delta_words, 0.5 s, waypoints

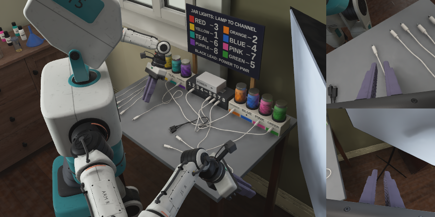R 188 849 632, 62 76 17, 27 0 -96, 17. L -165 949 1268, -40 82 -40, -45 20 87, 17. Base. Camera 1801, -5 62 78, 100 9 0

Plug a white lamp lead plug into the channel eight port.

R right 0 L left 13 down 4 near 18 tipaway 2 ccw 16 tipleft 16
